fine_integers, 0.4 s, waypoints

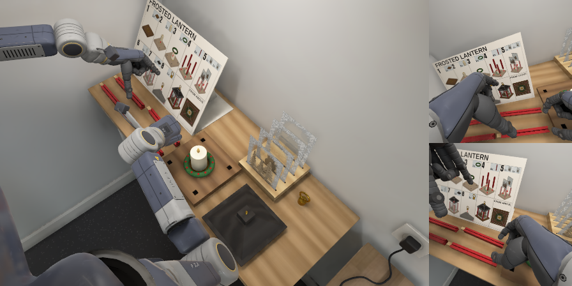R 442 183 131, 7 52 -85, 99 -12 0, 18, tips 15 23 124, 15 70 126, 6 43 75, -10 40 66, -21 39 60. L 493 283 226, 4 -29 -95, -100 -7 -1, 71, tips 15 12 123, 15 -104 124, 6 -44 74, -10 -40 66, -21 -39 60. Base. Camera 138 -306 900, 42 36 -83, 67 -74 1
44171,18306,13101,-20371,-18007,-5787,1837,1493,2340,12445,1535,7016,12556,638,4339,7456,-991,4041,6626,-2092,3908,5978,49267,28317,22568,21440,-19933,3392,7102,1476,1208,12303,1514,-10437,12415,617,-4350,7400,-1011,-4041,6575,-2111,-3908,5951,0,0,0

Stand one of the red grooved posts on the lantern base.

43984,25869,6297,-20469,-17656,-6049,1817,1528,2423,12395,1492,6980,12566,626,4349,7393,-998,4062,6622,-2136,3909,5985,49589,33007,24446,21130,-20601,2865,7092,1482,1158,12313,1513,-10571,12397,619,-4362,7387,-1015,-4046,6565,-2160,-3906,5979,-1,-6,0
